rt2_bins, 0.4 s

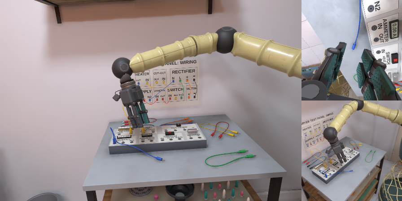R 737 92 171, -29 -5 -96, 16 -99 0, 33. Camera 176 597 499, 66 -68 -30, -73 -68 -6

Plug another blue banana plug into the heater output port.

0 85 110 75 124 150 128 179
